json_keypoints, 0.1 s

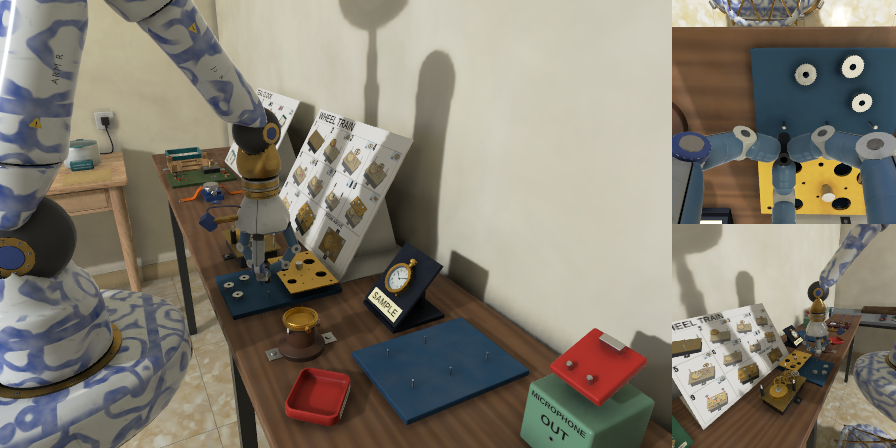R 377 83 917, 0 0 -100, 50 87 0, 7, tips 0 -12 132, 10 6 132, -10 5 132. Base. Camera 189 -604 1303, 39 84 -38, 90 -43 -1
{"arm": {"points": [376.8, 83.3, 1036.6, 369.9, 71.1, 916.6, 383.4, 94.7, 916.5], "thumb": [0.0, -11.9, 131.9], "index": [10.2, 5.9, 131.9], "middle": [-9.6, 5.5, 131.8]}, "base": [0.0, 0.0, 0.000]}

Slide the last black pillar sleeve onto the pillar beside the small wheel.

{"arm": {"points": [377.0, 83.3, 1039.3, 371.7, 74.3, 919.4, 381.8, 91.6, 919.3], "thumb": [0.0, -8.3, 129.3], "index": [6.0, 3.3, 128.4], "middle": [-5.2, 3.1, 128.6]}, "base": [0.0, 0.1, 0.000]}
